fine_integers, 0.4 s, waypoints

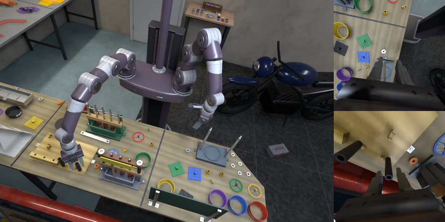R 637 -236 82, 19 18 -97, -71 70 -1, 39. L 287 320 273, -1 -17 -99, -100 -1 1, 36. Base. Camera 976 208 1132, -64 -6 -77, -25 96 13
63679,-23610,8161,-11135,26728,1362,3920,28678,32030,27301,21406,-21213,1715,3586,0,0,0

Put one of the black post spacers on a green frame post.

63778,-23594,8147,-11134,26719,1350,20,28690,32021,27297,21404,-21211,1714,3586,-23,-18,0
